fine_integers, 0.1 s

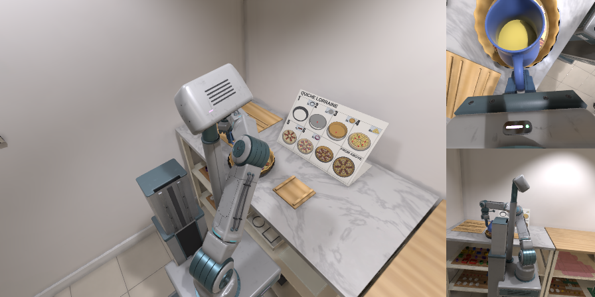R -343 407 131, 10 5 -99, 49 -87 0, 13. Base. Camera 358 -87 820, -64 40 -65, 60 79 -10
-34251,40731,13082,-30085,-7851,-1749,1257,0,0,0

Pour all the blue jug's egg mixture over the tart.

-34371,40880,13569,-30348,-7925,-642,25,-5,0,2
